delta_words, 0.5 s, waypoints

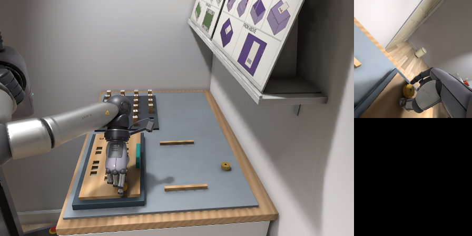R -129 499 563, 0 100 0, 3 0 -100, 25, tips 13 13 104, 13 65 105, 6 36 57, -8 35 50. Base. Camera 552, 1 47 88, 100 -3 0

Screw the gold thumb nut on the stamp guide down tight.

R right 0 ccw 25 close 1t500501500i500500500m500501504r500499504 B500500500
